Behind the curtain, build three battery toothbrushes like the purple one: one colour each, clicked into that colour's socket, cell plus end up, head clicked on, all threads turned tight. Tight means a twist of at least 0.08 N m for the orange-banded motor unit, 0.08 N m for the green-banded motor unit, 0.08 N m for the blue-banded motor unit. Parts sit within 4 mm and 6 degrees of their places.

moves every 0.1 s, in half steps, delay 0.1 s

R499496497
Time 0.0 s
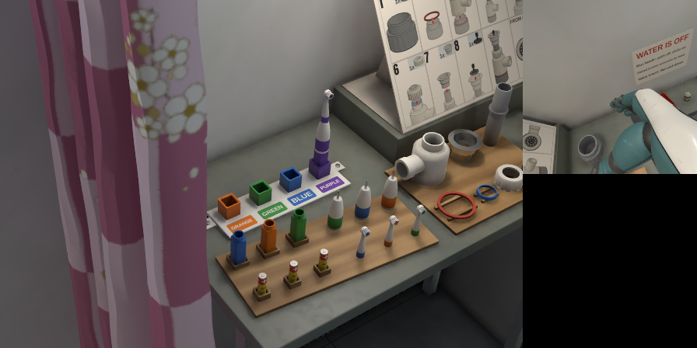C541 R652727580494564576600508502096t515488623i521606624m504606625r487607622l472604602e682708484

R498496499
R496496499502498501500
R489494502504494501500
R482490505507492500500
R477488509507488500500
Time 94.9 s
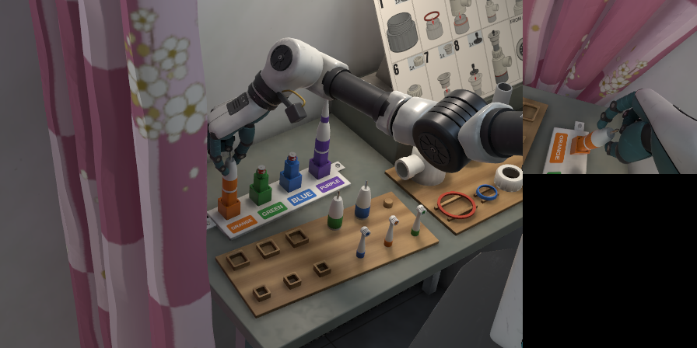C541 R491748540497600500402498479001t503534624i528556625m507545569r490541562l478541556e574694498

Ri495492497
Rt511508498
Rt511509497i494491496
Rt512510497
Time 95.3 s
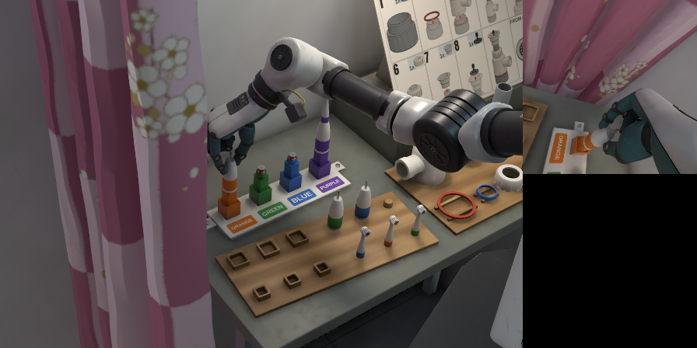C541 R491748540497600500402497479004t506533625i525558626m507545569r490541562l478541556e574693498

Rt511511496i495490495
Rt510513496i496489496
Rt509514496
hold
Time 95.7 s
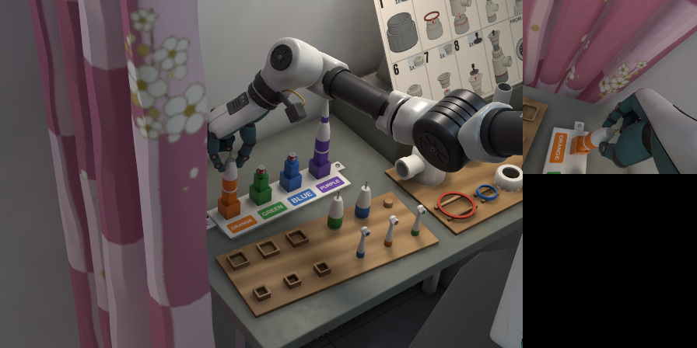C541 R491748540497600500402498479008t513529624i518560625m507545569r490541562l478541556e574693498

Rt503498500i499502500
Rt502496500i499505500
Rt500496500
Rt494498500i505502500
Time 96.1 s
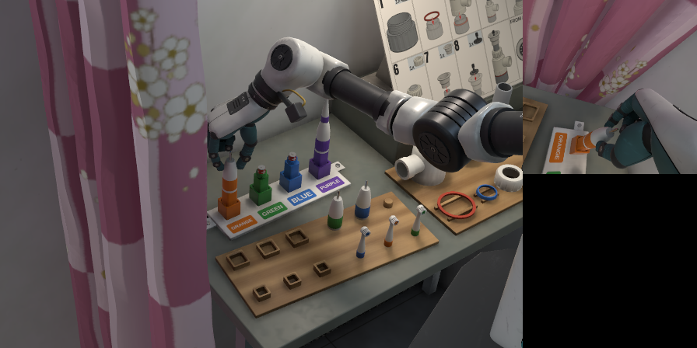C541 R491748540497600500402498479012t517527625i515563626m507545569r490541562l478541556e574693498

Rt488502500i511498500
Rt486506500i514495500
Rt490507499i509493499
Rt498509499i502492499
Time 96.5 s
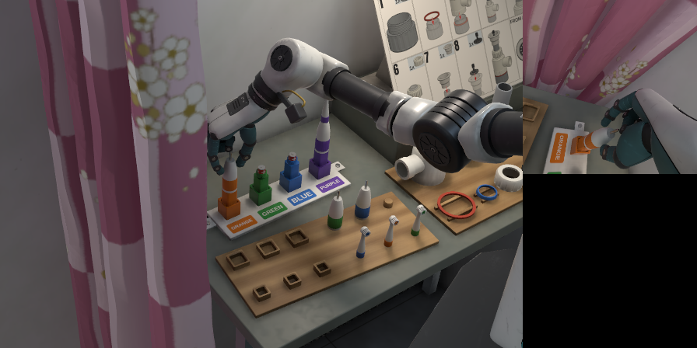C541 R491748540498600500402498479011t506528625i526563626m507545569r490541562l478541556e574694498

Rt506511498i495489497
Rt509512498i493488496
Rt511508499i495491497
Ri495491497
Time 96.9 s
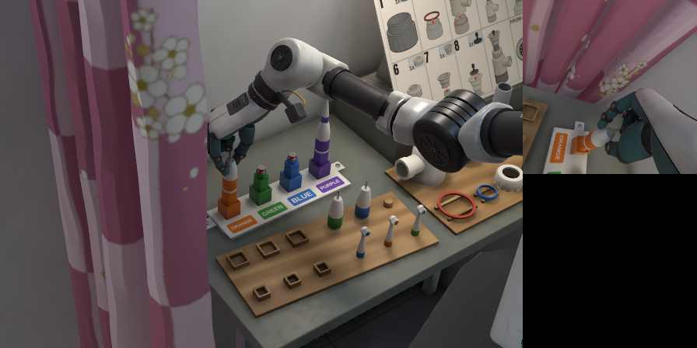C541 R491748540497600500402498479001t504535624i527556625m507545569r490541562l478541556e574694498

Rt511508499
Rt511509498i494491496
Rt511510497
Rt512511496i495490495
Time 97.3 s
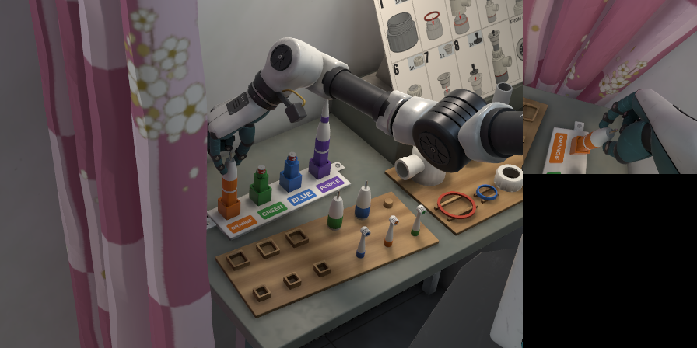C541 R491748540497600500402497479004t507532625i524558626m507545569r490541562l478541556e574693498

Ri496489496
Rt510513496i497488496
hold
Rt504499500i498501500
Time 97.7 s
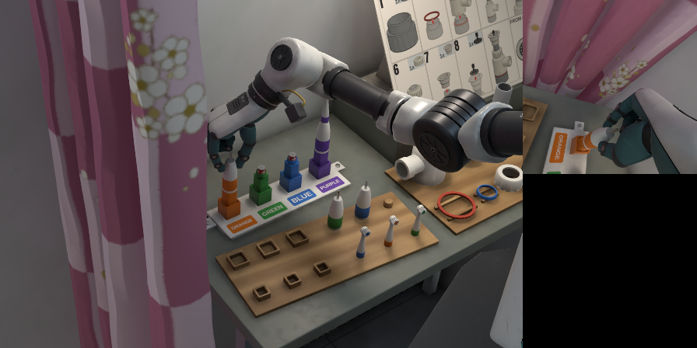C541 R491748540497600500402498479008t514530625i518561626m507545569r490541562l478541556e574693498

Rt502496500i498504500
Ri498505499
Rt497497499i503503499
Rt490500499i509500500
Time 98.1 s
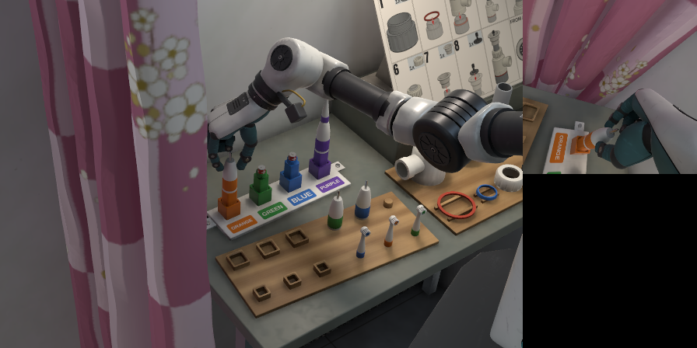C541 R491748540498600500402498479013t517526625i515564625m507545569r490541562l478541556e574694498

Rt486504499i513496500
Rt487507500i512494500
Rt495508500i505493499
Rt503510499i497490498
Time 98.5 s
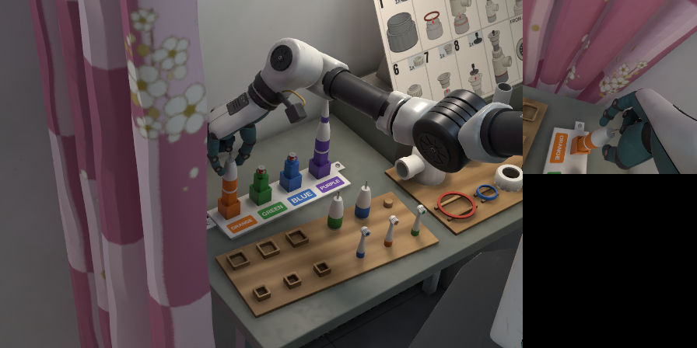C541 R491748540498600500402498479009t503529624i529562625m507545569r490541562l478541556e574694498

Rt509512499i493487497
Rt511508499
Ri495491497
Rt510508498
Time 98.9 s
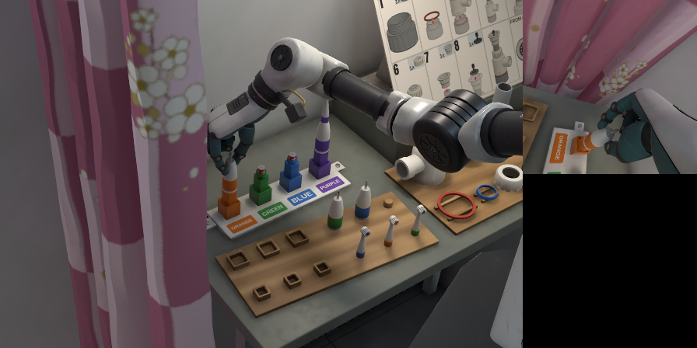C541 R491748540497600500402497479001t504534624i527556625m507545569r490541562l478541556e574694498

Rt511508498i495491496
R502498497t511509497i494491496
Rt512510497i494491496
Rt512512496i495490495
